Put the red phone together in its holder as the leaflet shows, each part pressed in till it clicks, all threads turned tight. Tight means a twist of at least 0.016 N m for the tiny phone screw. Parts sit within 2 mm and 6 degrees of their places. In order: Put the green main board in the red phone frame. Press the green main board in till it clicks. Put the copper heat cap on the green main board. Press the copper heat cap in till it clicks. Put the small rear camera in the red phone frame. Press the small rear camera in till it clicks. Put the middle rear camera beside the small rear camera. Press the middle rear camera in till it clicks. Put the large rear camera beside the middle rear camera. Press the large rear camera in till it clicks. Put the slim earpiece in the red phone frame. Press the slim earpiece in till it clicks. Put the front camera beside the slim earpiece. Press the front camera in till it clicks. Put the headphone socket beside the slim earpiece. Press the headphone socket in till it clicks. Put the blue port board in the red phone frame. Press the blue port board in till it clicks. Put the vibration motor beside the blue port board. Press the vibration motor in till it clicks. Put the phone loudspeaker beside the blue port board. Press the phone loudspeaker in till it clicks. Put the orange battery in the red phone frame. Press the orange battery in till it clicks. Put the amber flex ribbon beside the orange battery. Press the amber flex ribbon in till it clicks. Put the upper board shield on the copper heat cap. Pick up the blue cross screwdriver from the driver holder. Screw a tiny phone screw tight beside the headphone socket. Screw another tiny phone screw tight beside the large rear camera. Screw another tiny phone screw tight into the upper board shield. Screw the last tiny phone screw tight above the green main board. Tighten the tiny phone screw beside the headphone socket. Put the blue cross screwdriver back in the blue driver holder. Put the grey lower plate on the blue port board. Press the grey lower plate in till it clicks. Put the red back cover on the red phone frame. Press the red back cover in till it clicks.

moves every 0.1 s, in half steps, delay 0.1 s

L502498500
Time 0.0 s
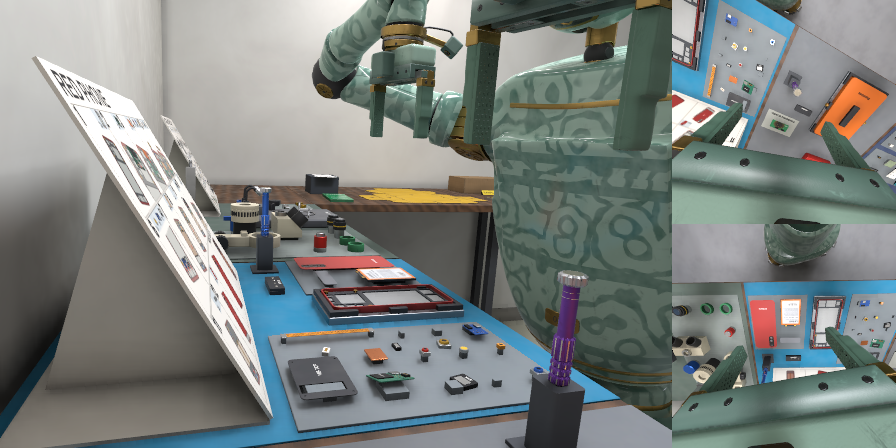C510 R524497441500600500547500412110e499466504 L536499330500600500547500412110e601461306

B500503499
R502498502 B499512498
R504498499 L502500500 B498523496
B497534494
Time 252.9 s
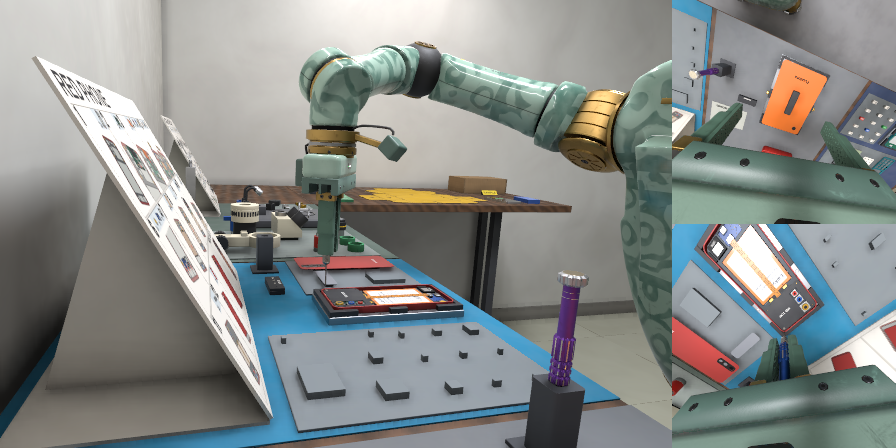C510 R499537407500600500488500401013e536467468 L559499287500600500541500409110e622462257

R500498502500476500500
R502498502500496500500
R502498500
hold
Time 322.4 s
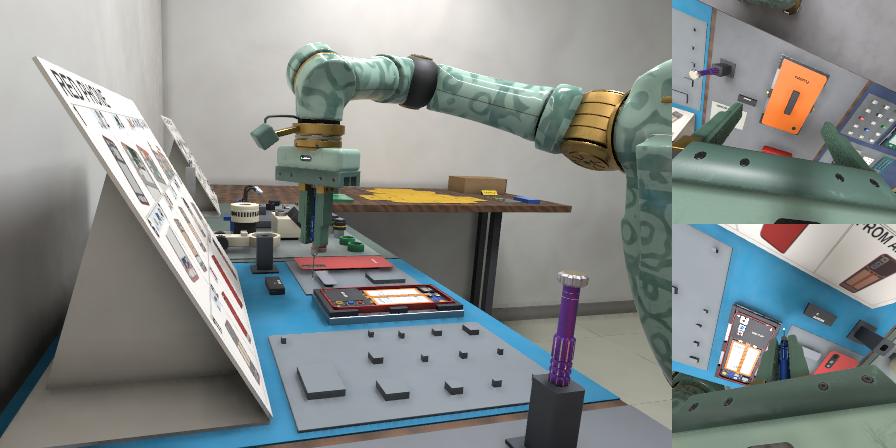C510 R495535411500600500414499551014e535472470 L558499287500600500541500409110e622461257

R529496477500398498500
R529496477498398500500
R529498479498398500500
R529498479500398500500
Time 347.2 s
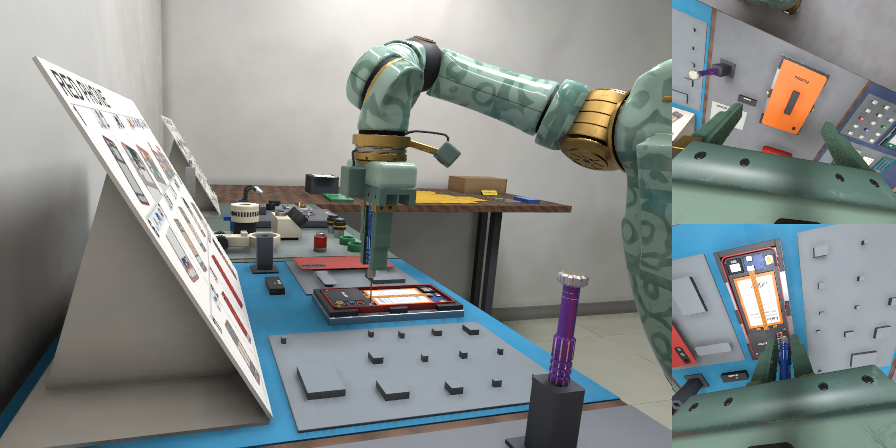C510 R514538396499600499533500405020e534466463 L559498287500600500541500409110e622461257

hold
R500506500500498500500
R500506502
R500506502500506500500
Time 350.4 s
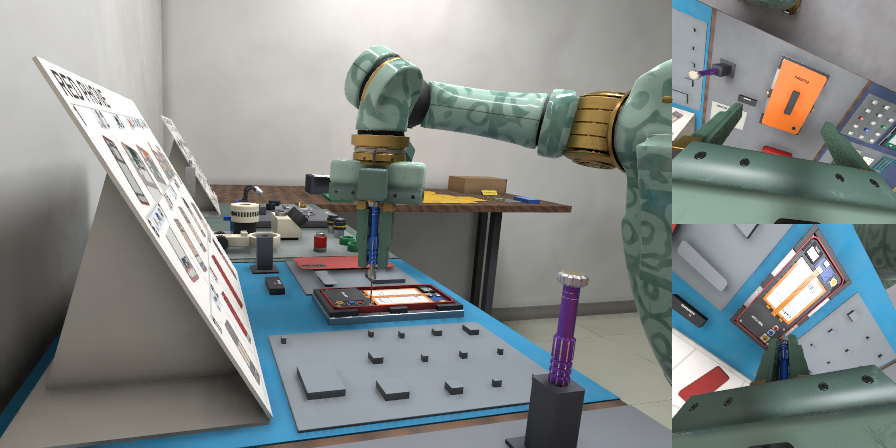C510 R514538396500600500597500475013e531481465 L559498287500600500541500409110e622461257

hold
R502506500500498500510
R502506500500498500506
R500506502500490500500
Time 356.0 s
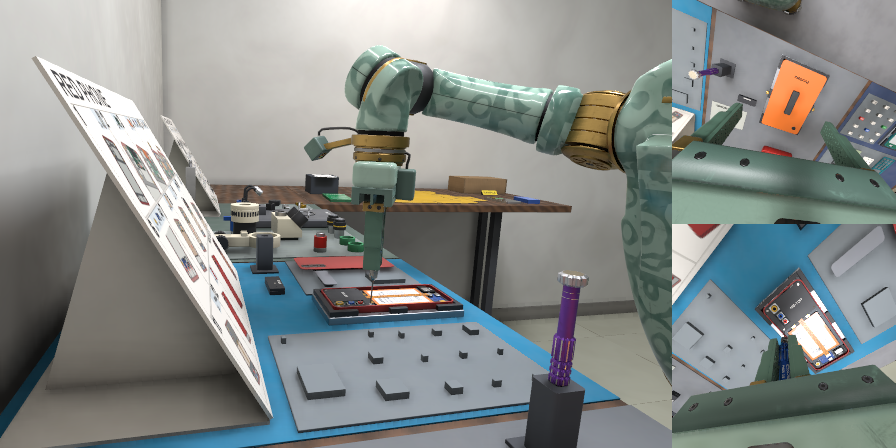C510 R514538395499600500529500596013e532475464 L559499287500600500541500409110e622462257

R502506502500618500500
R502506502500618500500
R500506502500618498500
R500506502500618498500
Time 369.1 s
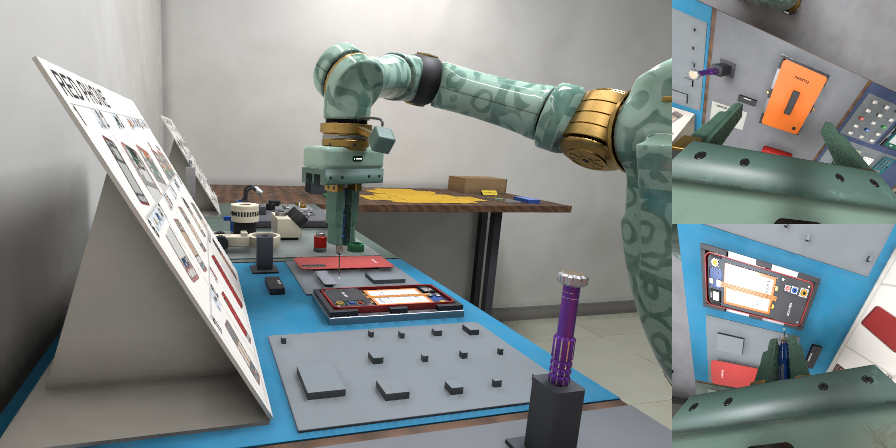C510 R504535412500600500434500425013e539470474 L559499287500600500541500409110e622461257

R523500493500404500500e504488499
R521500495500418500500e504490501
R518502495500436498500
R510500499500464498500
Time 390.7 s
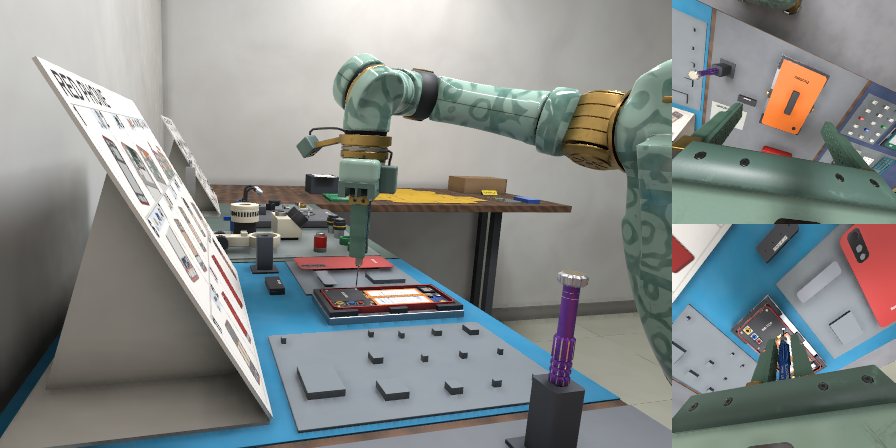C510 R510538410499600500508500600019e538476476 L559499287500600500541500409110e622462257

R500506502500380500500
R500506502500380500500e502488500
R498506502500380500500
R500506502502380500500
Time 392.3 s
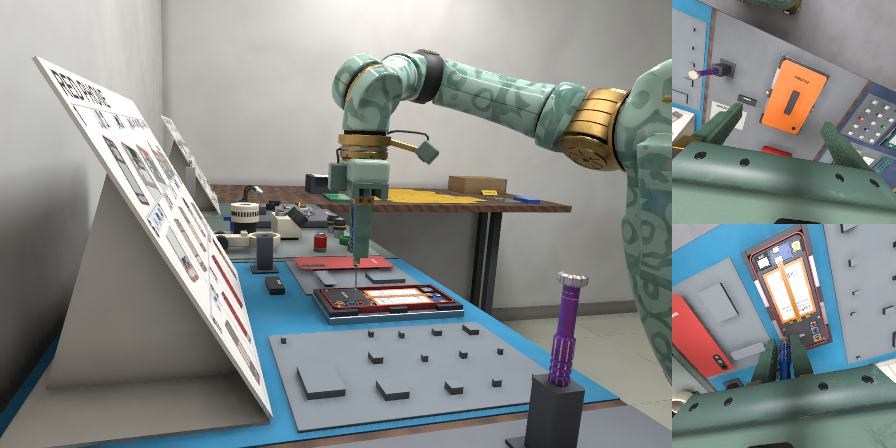C510 R510538410500600500516500401019e539469474 L559499287500600500541500409110e622461257

hold
R500506500500500500481
hold
hold
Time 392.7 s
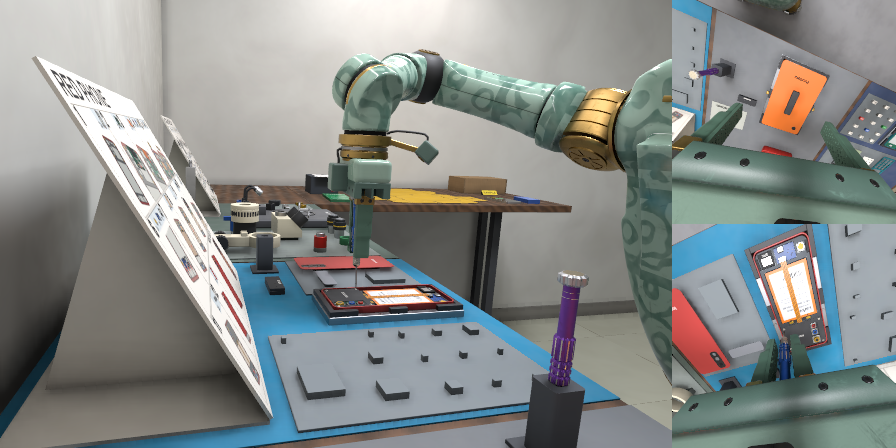C510 R510538410500600500518500402014e539469474 L559498287500600500541500409110e622461257

hold
R500506502500508500500
R500506502500548500500
R500506502500594500500
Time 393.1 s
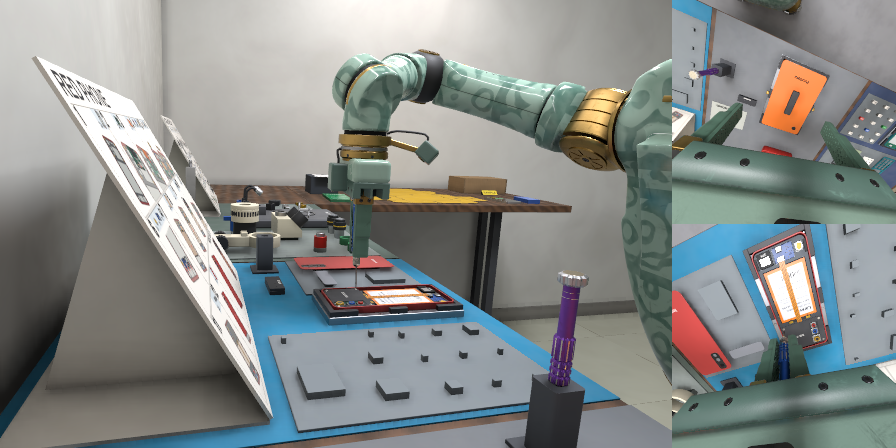C510 R510538410500600500512500401013e539469474 L559498287500600500541500409110e622461257

R500506502500616500500
R500506502500618500500e498508498
R500506502500618500500
R500508502500620500500
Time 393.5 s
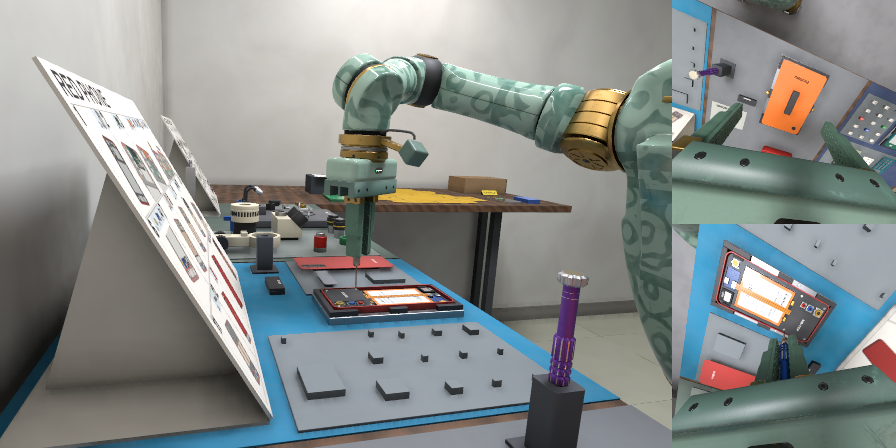C510 R510538410500600500435499424013e539470475 L559498287500600500541500409110e622461257

R500508502500620500500
R500508502500620500500
R500508502500620498500e498508502
R500506502500620498500e501506504
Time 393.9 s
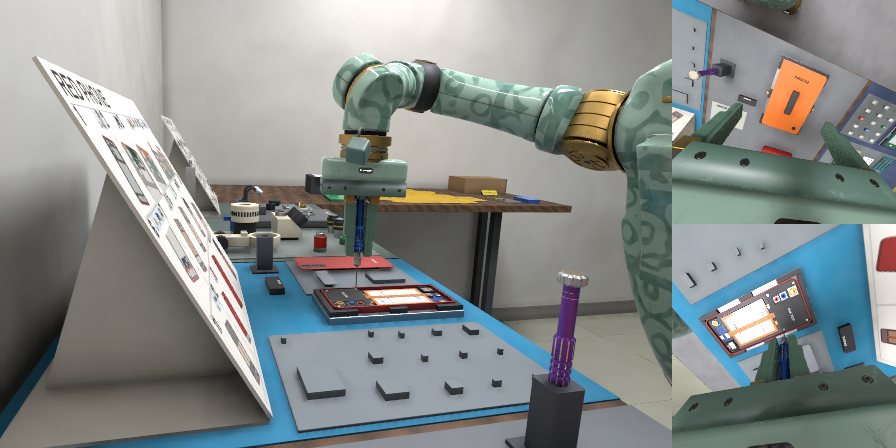C510 R510538410499600500400499503013e538473475 L559498287500600500541500409110e622461257

R500506502500620500500
R500508502500620500500
R500506502500620500500
R500506502500620500500
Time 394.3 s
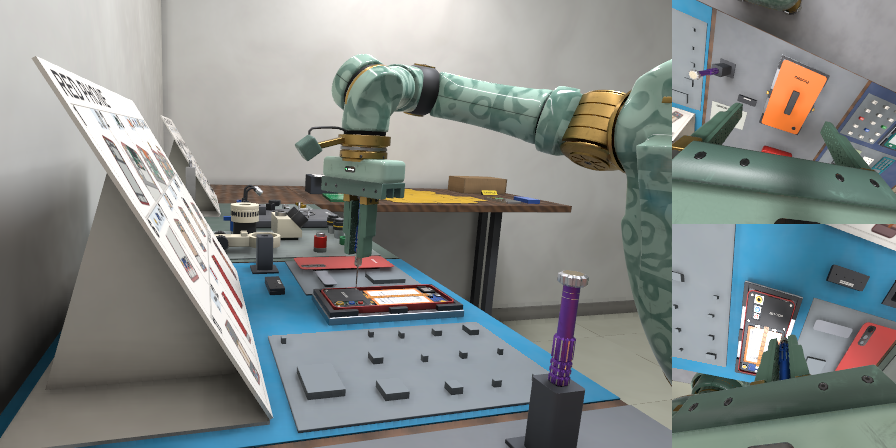C510 R510538410500600500439500579013e538475476 L559498287500600500541500409110e622462257

R500506502500620500500e498508498
R500506502500620500500
R500506502500620500500
R502506502500620498500
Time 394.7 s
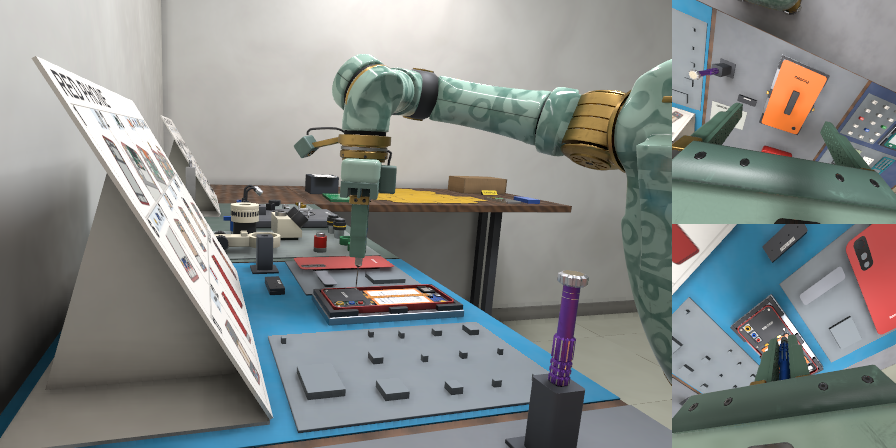C510 R510538410499600500523500597013e538476476 L559498287500600500541500409110e622461257

R502506502500620498500
R502506502500620500500e498510498
R502506502500620500500
R500506502500620498500
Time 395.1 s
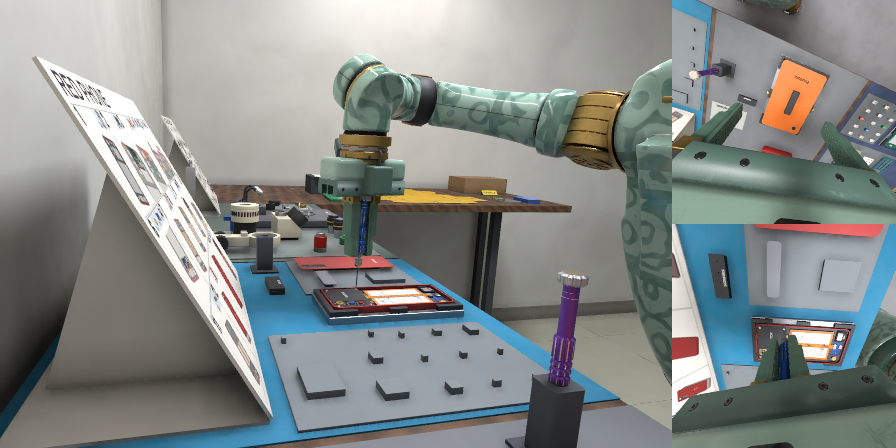C510 R510538410499600500590501544013e538479476 L559498287500600500541500409110e622461257

R500506502500618498500
R500506502500612498500
R500506502500572500500e500504502
hold
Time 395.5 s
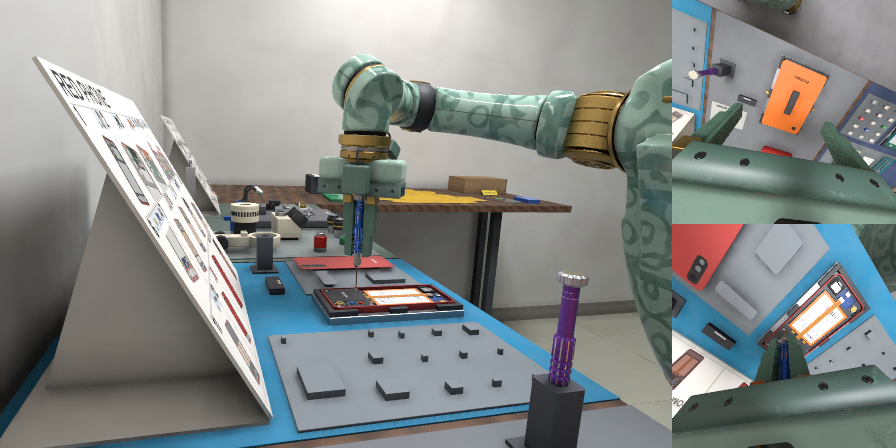C510 R510538410500600500594500465013e537482477 L559498287500600500541500409110e622461257

hold
hold
R500506502502500500510
R500506502502500500506
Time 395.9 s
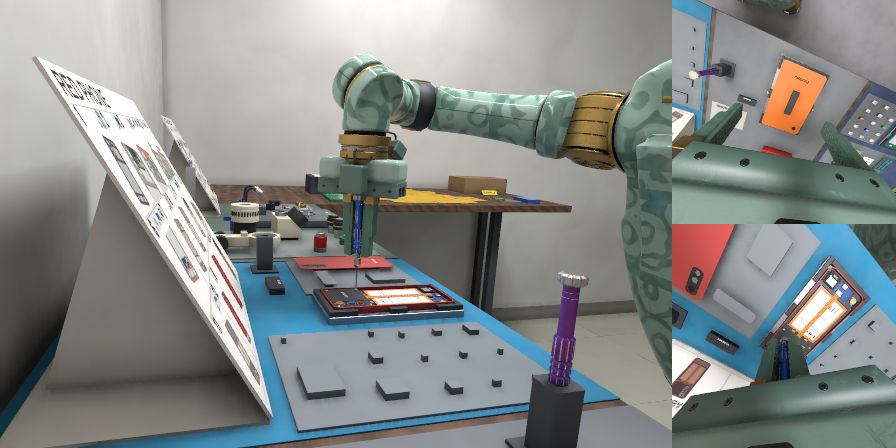C510 R510538410499600500592500461014e537481477 L559498287500600500541500409110e622462257

hold
hold
R500506500500474500500
R502506500500428498500
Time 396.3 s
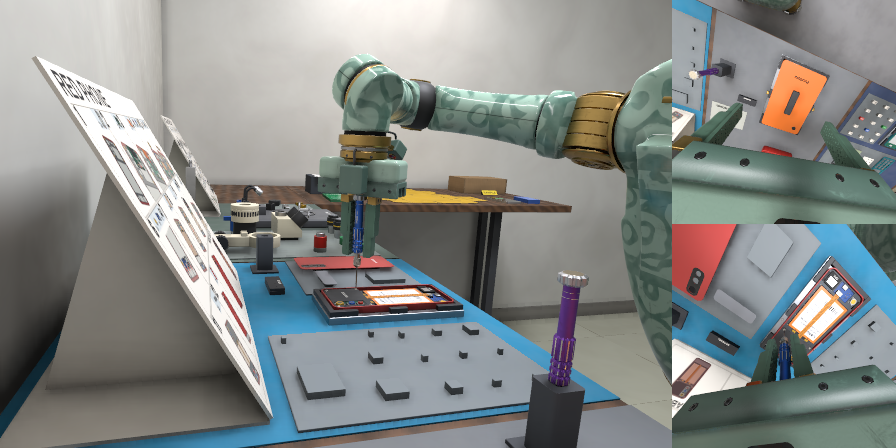C510 R510538410499600500593501463019e537481477 L559498287500600500541500409110e622462257

R502508502500394498500
R500508502500382500500
R500508502500380500500
R500508502500380500500e502484498
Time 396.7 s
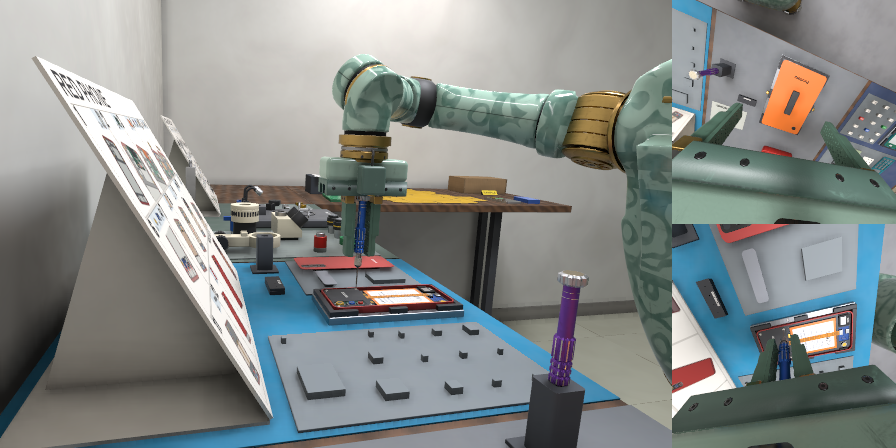C510 R510538410500600500593501537019e538480477 L559498287500600500541500409110e622462257

R500508502500380500500e502484498
R500506502502380500500
R500506502502380500500
R500508502500382500500
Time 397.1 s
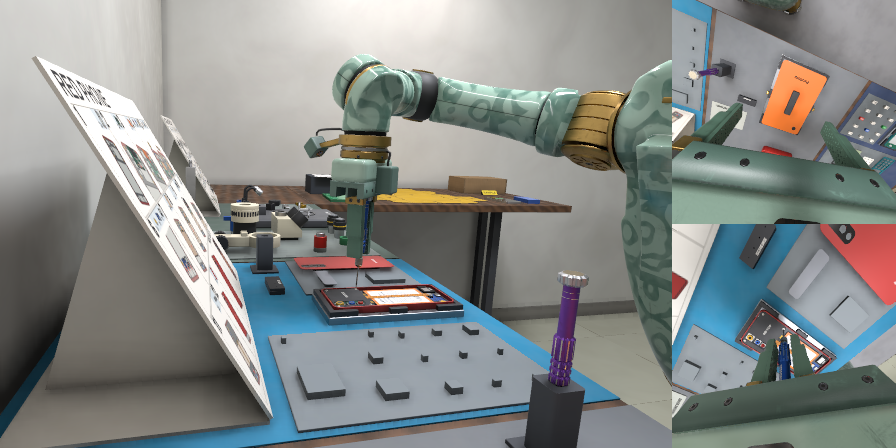C510 R510538410500600500530500596019e538477476 L559499287500600500541500409110e622462257

R500508502500382500500
R500508502500380500500
R500506502500380498500e502486498
R500506502500380498500
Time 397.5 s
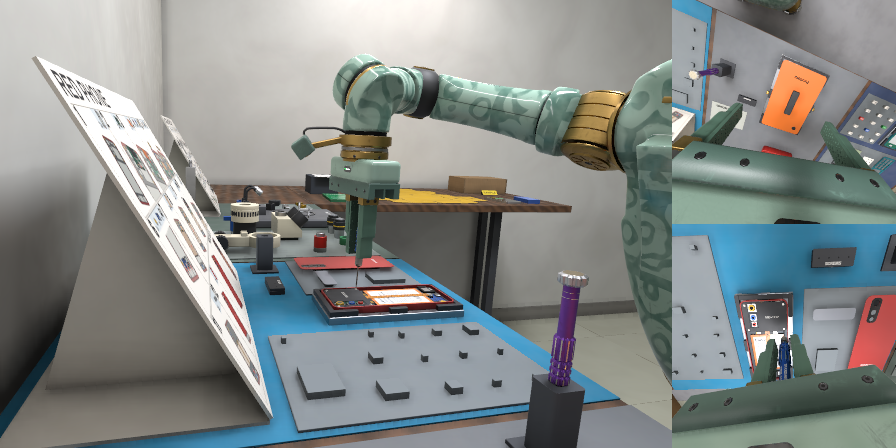C510 R510538410500600500445500584019e538476476 L559498287500600500541500409110e622462257

R500506500500380500500
R500508500500380500500
R500508502500382500500
R500506502500382500500
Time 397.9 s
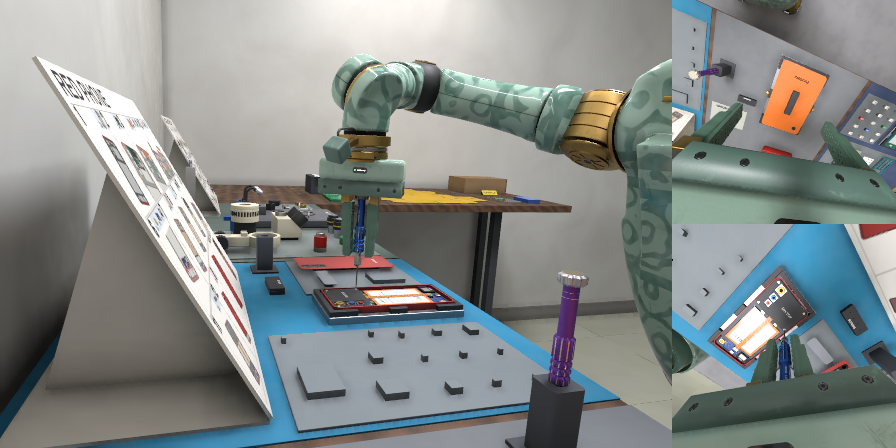C510 R510538410500600500401500510019e538473475 L559498287500600500541500409110e622461257

R500506502500380500500
R500508502500380500500e501488496 Le502500500
R500508502500380500500
R500506502502380500500
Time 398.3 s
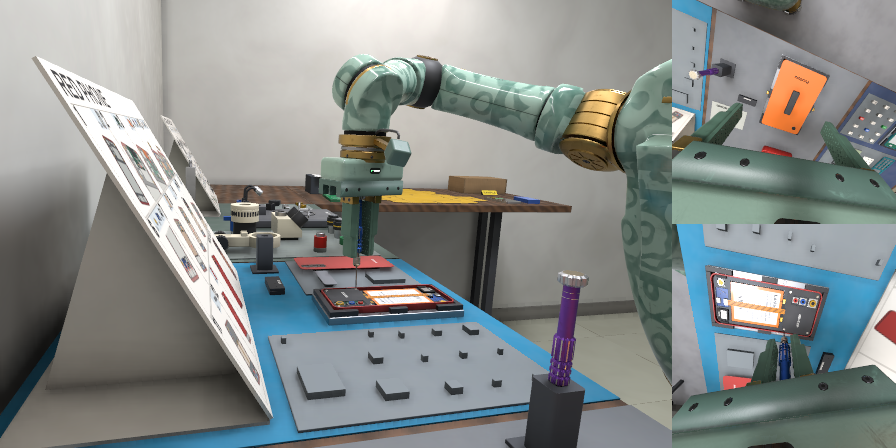C510 R510538410499600499429499430019e539471475 L559498287500600500541500409110e622461257

R500506502502380500500
R500508502500382498500
R500508500500408498500
R500506502500454500500
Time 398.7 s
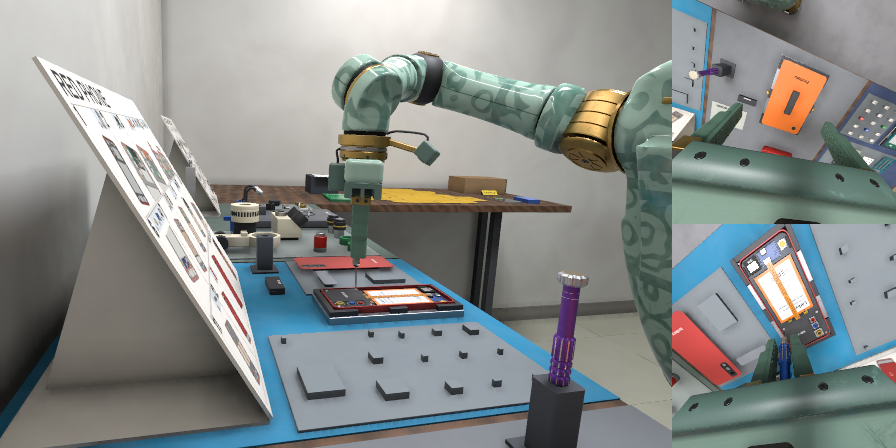C510 R510538410500600499507499400019e539469475 L559498287500600500541500409110e622461257

R502506502
hold
hold
hold
R500508502502500500481
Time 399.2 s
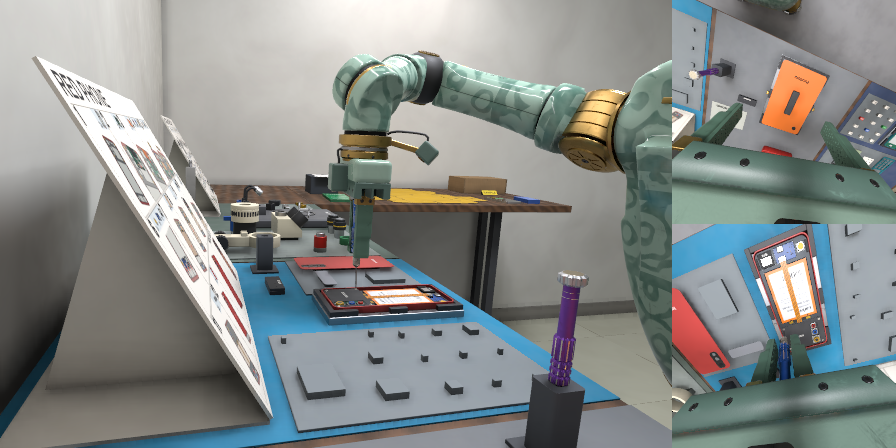C510 R510538410500600499518499402019e539469475 L559498287500600500541500409110e622461257

hold
hold
R500508502500500498500
R500508502500526498500
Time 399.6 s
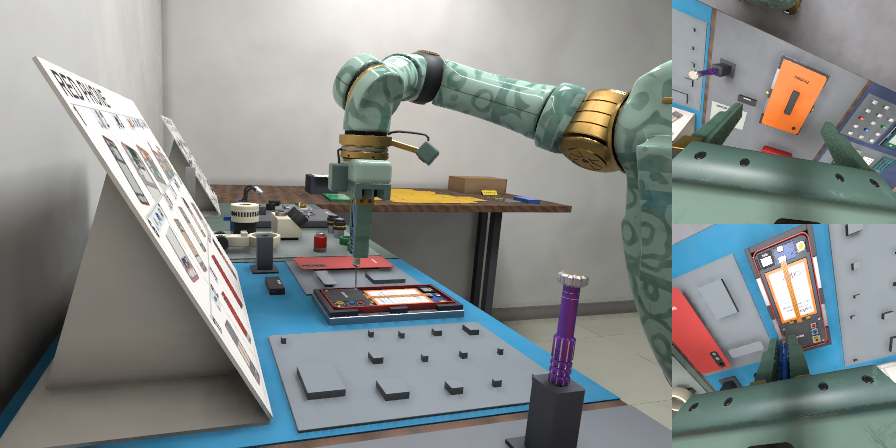C510 R510538410499600500518500402014e539469474 L559498287500600500541500409110e622461257

R500508502500574500500e500500500
R500508502500606500500
R500508502500618500500
R500508502500620500500
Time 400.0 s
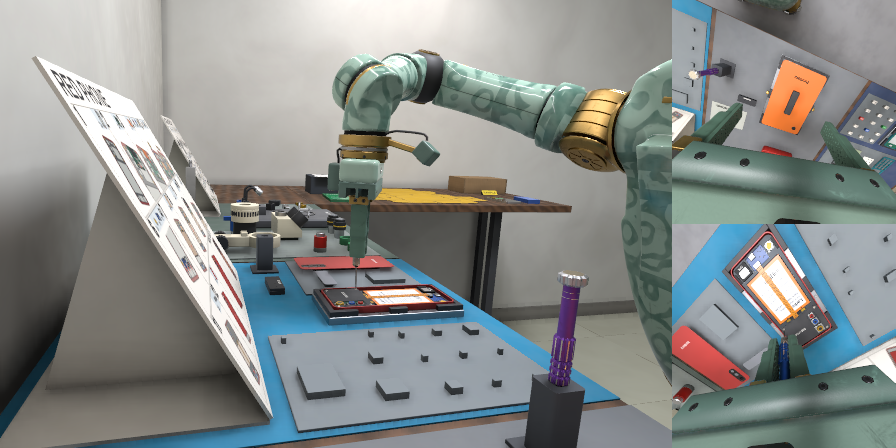C510 R510538410500600500473500404014e539469474 L559498287500600500541500409110e622461257

R500508502500620500500
R500508502500620500500
R500508502500620500500
R500508502500620500500e498508500
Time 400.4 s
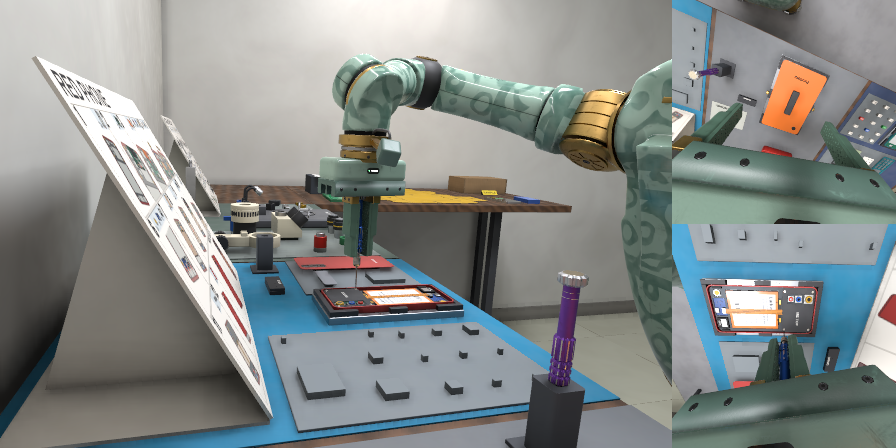C510 R510538410499600500408499460014e538472475 L559498287500600500541500409110e622461257

R500508502500620498500e498508500
R500508502500620498500e498512502
R500508502500620500500e498512502
R500508502500620500500
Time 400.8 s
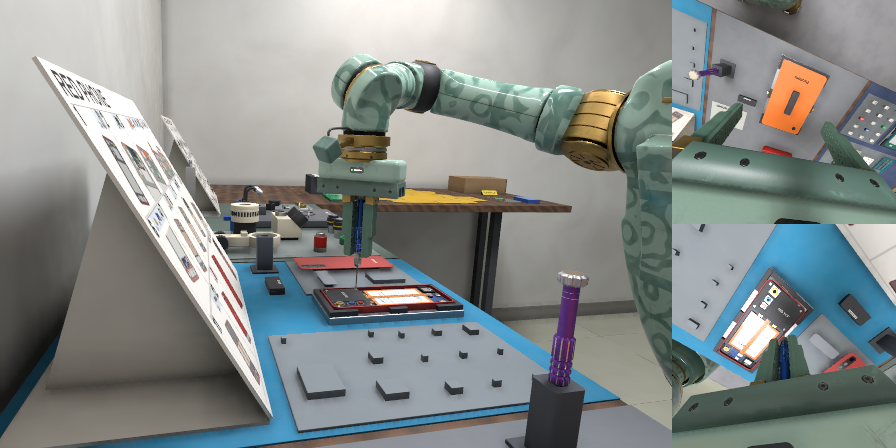C510 R510538410500600500411500545014e538473475 L559499287500600500541500409110e622461257

R500508502500620500500
R500508502500620500500
R500508502500618500500
R500508502500620500500
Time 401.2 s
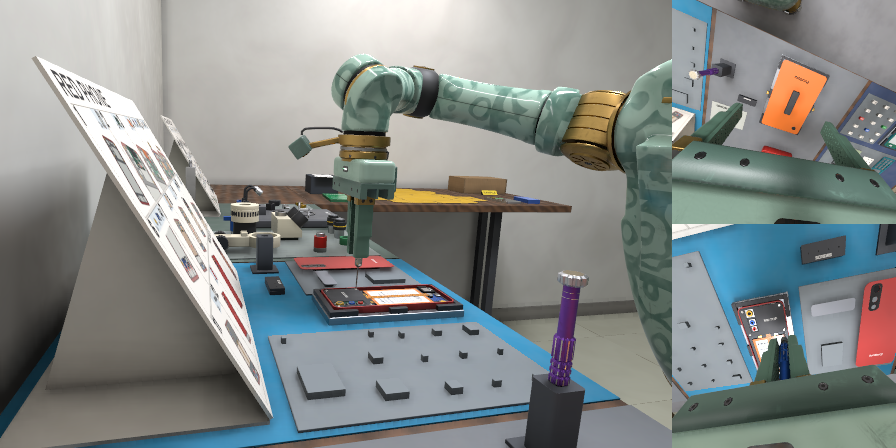C510 R510538410499600500479500598014e538476476 L559498287500600500541500409110e622461257

R500508502500620498500e498512500
R500508502500620498500e498508498
R502508502500620500500
R502508502500620500500
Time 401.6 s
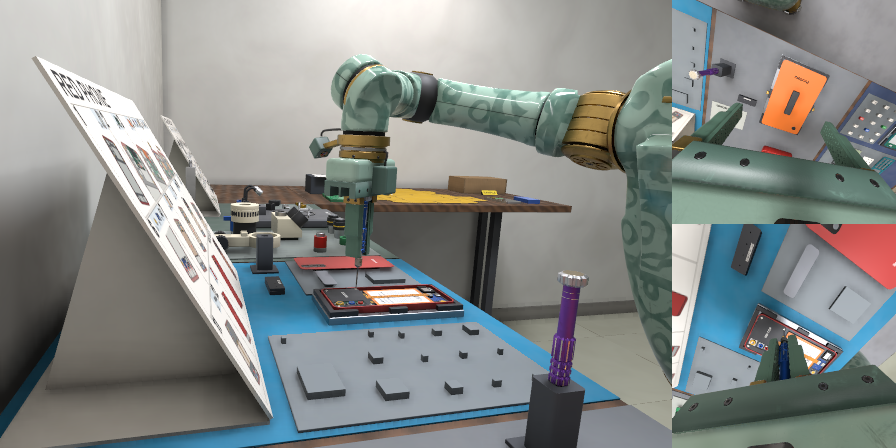C510 R510538410500600500562500578014e538478476 L559498287500600500541500409110e622461257

R500508502500618500500
R500508502500620498500
R500508502500620498500e498512498
R500508502500594500500e500506502
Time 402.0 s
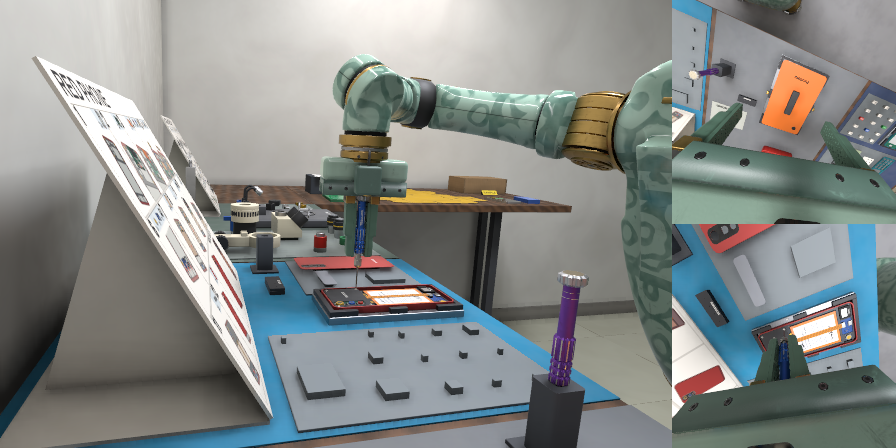C510 R510538410499600500600501502014e537481477 L559498287500600500541500409110e622461257

R500508502500546500500
hold
hold
R500508502502502500510
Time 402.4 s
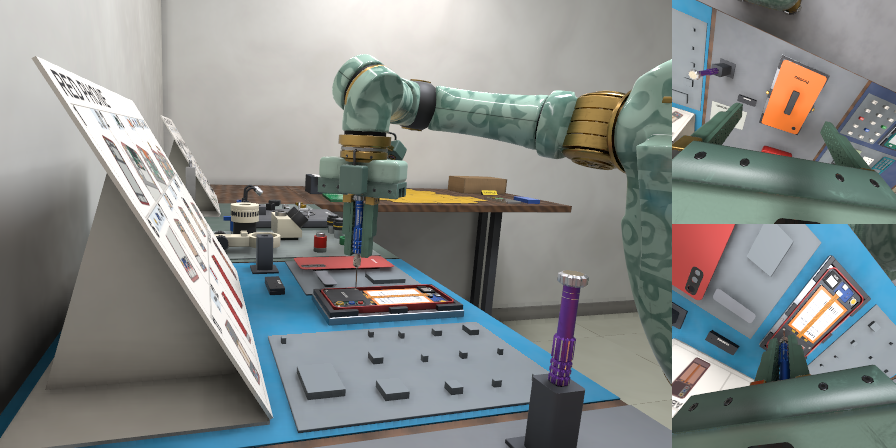C510 R510538410499600500592500461014e537481477 L559498287500600500541500409110e622461257

R500508502502502500506
R500508500500492500500
R500508500500450500500
R500508502500406498500
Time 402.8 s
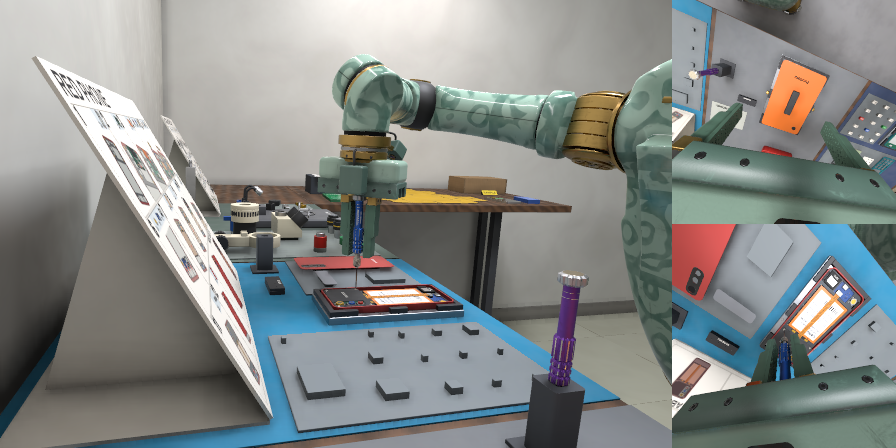C510 R510538410499600500593501462020e537481477 L559498287500600500541500409110e622461257

R502508502500386498500
R502508502502382500500
R500508502502380500500e502484500
R500508502500380500500
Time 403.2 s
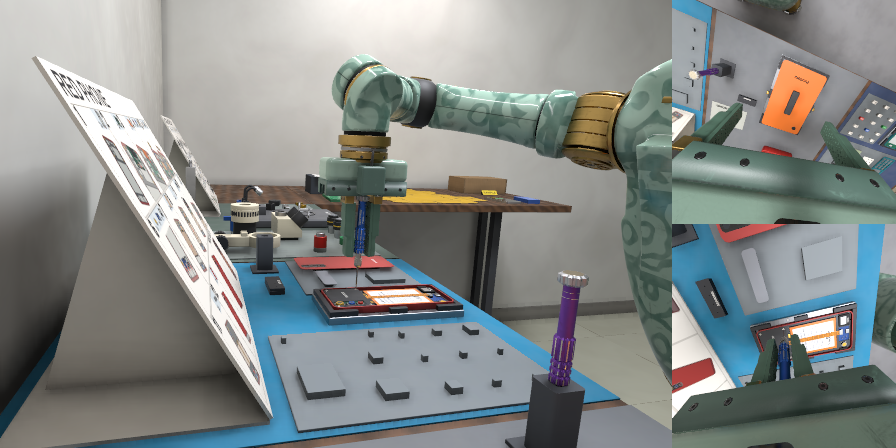C510 R510538410500600500593500537020e537480476 L559498287500600500541500409110e622461257

R500508502500380500500
R500508502500380500500
R500508502500380500500
R500508502500382500500
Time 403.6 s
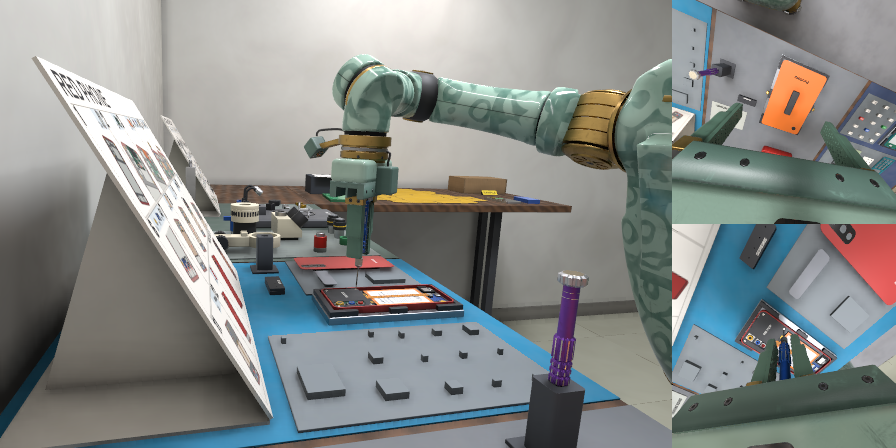C510 R510538410499600500530500596020e538477476 L559499287500600500541500409110e622461257

R500508502502382500500e499490496
R498508502502380500500e499488494
R500508502500380498500e502488500
R500508502500380498500
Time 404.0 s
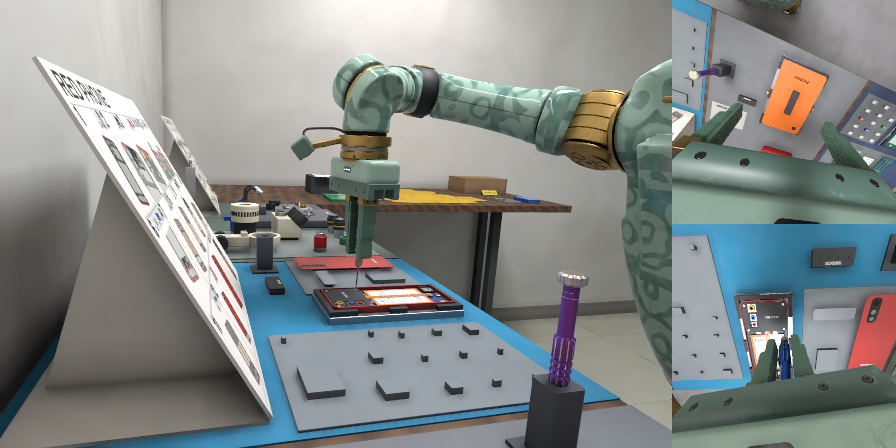C510 R510538410500600500445500584020e538475476 L559498287500600500541500409110e622461257

R500508502500382500500
R500508500500380500500
R500508502500380500500
R500508502500380500500
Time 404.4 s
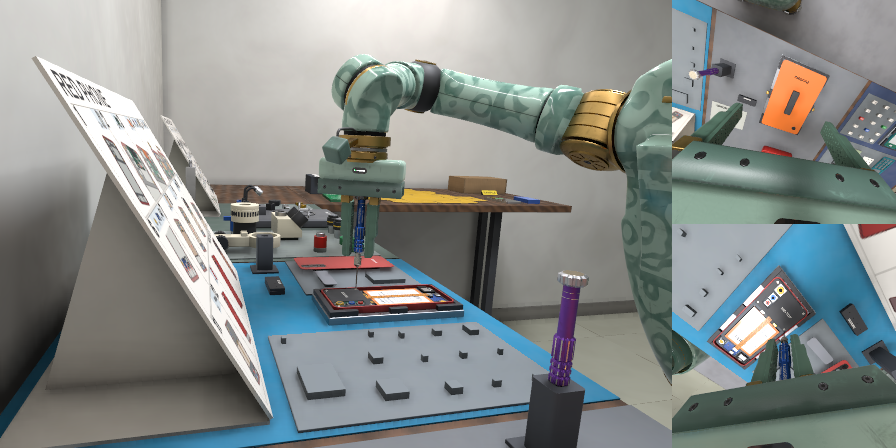C510 R510538410500600500401500510020e538473475 L559498287500600500541500409110e622461257

R500508502500380500500e499490496
R500508502502382500500e501486496 Le500500500
R500508502502382500500
R500508502500380498500
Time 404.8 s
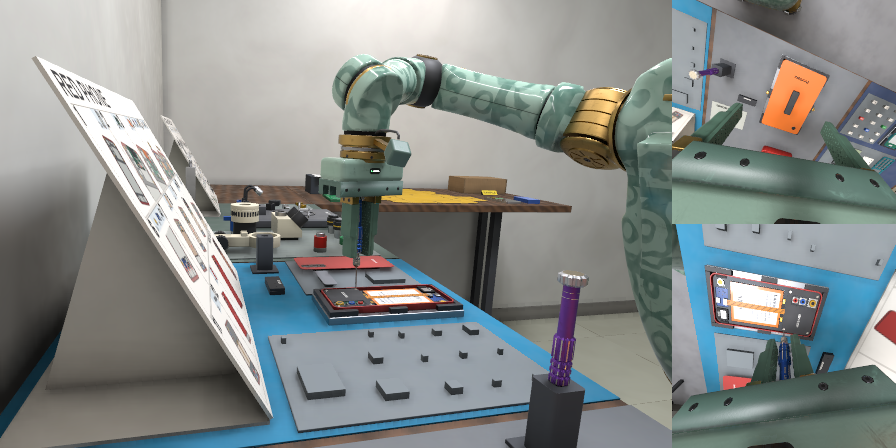C510 R510538410499600500429499430020e539470475 L559498287500600500541500409110e622461257

R500508502500380498500
R502508502500388500500
R502508500502430500500
R500508502502474498500
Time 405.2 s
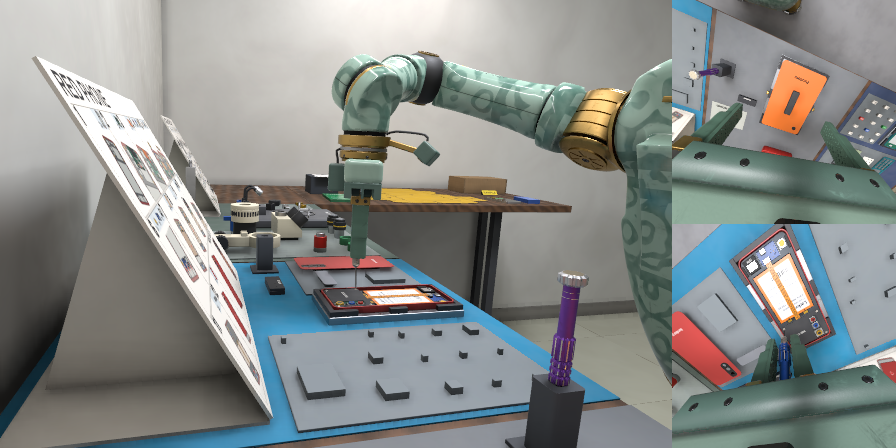C510 R510538410499600499507499400020e539469475 L559498287500600500541500409110e622461257

hold
hold
R500508502500500500481
hold
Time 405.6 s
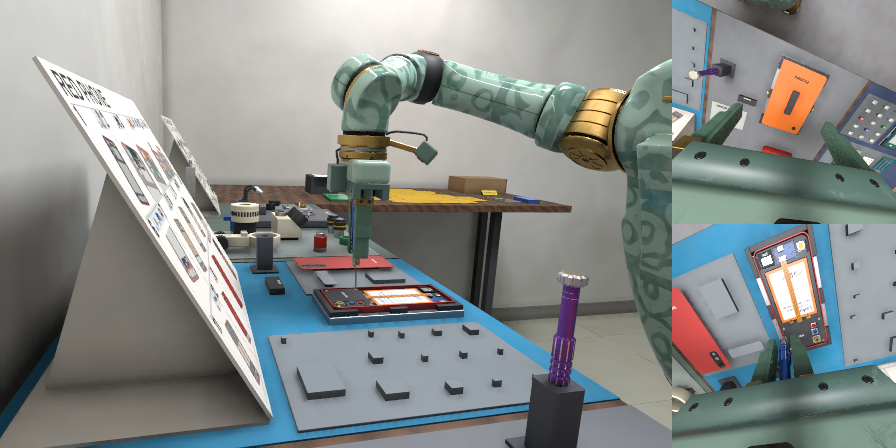C510 R510538410500600500519500402020e539469474 L559498287500600500541500409110e622461257

hold
hold
R502508502500508500500
R502508502500550500500
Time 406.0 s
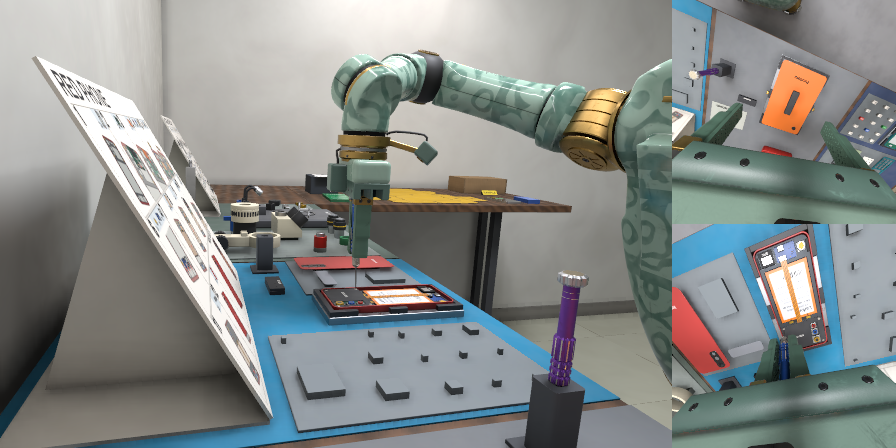C510 R510538410500600500518500402014e539469474 L559498287500600500541500409110e622461257

R500510502500594500500e498506498
R500510502500614498500e498506500
R500510502500618498500
R500512502500620500500
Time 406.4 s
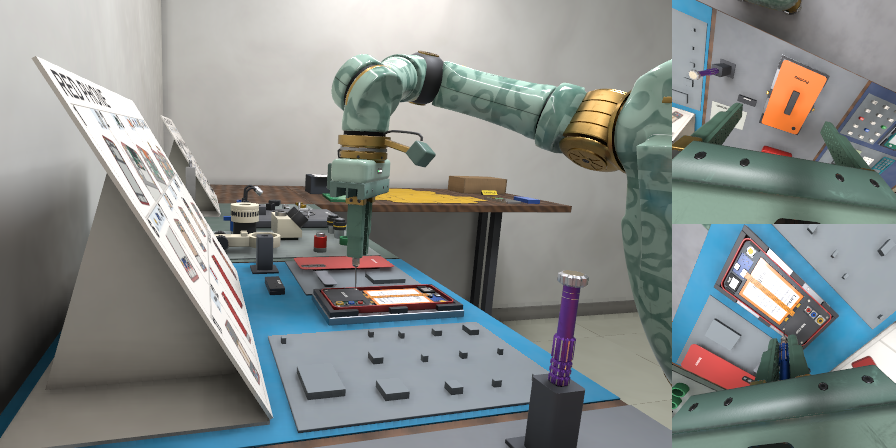C510 R510539410500600500453500412014e539469474 L559498287500600500541500409110e622461257

R500512502500620500500
R500512502500620500500
R500512502500620500500
R500512502500620500500e498510502
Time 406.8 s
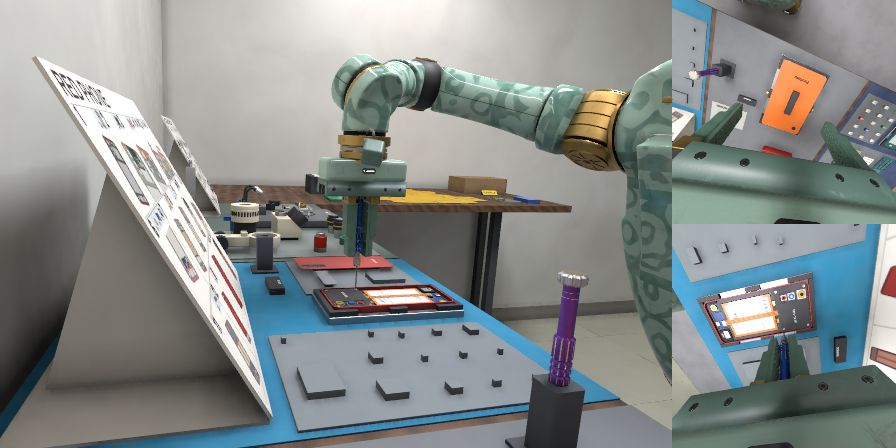C510 R510539410500600500402500481014e538472475 L559498287500600500541500409110e622461257

R500512502498620500500e501510506
R500512502500620500500e499516504
R500512502500620500500e499514504
R500512502500620500500
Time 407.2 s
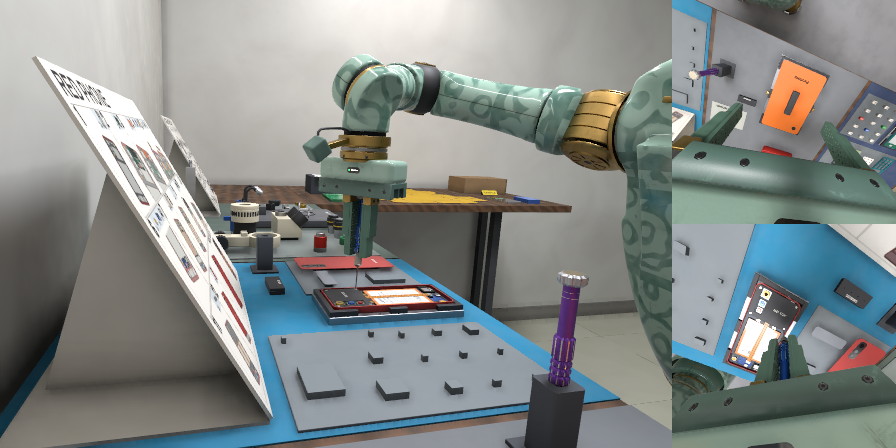C510 R510539410500600500423500564014e538474476 L559498287500600500541500409110e622461257

R500512502500620500500
R500512502500620498500
R500512502500620500500
R500512502500622500500e498512500
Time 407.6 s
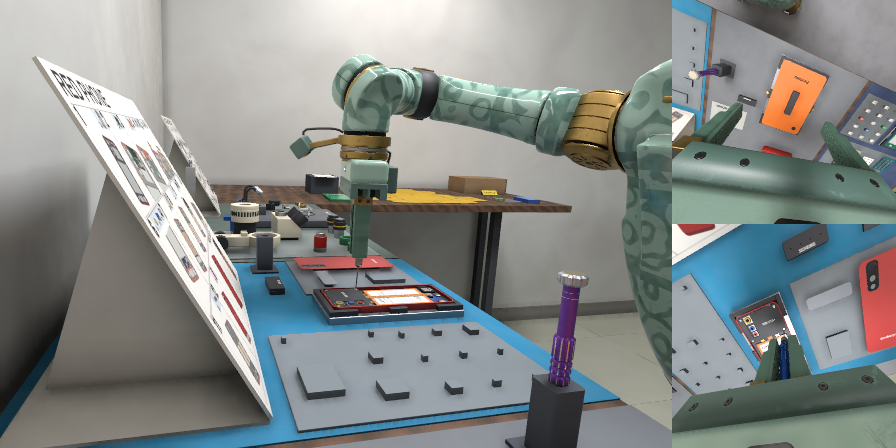C510 R510538410500600500500500600014e538476476 L559498287500600500541500409110e622461257

R500512502500622500500e498512500
R500512502500620498500e498514502
R500512502500620498500e498516502
R500512502500620498500e498514500
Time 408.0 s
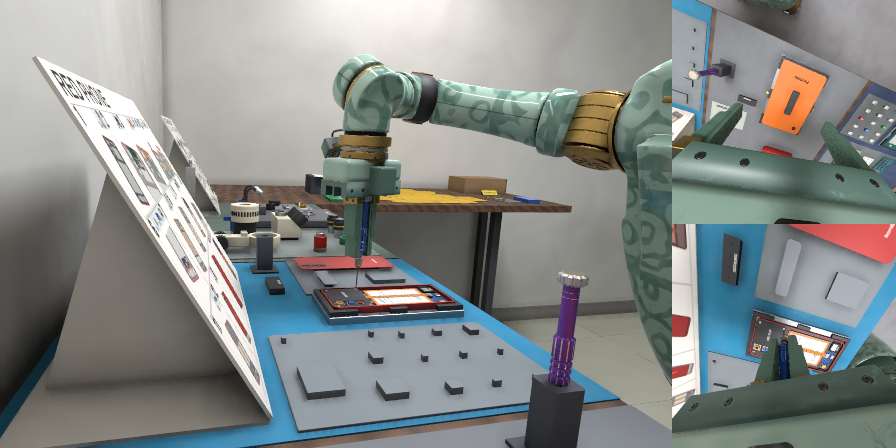C510 R510538410499600500577501564014e538478476 L559498287500600500541500409110e622461257

R500512502500622500500
R500514502500622500500
R500514502500614498500
R500514502500572498500
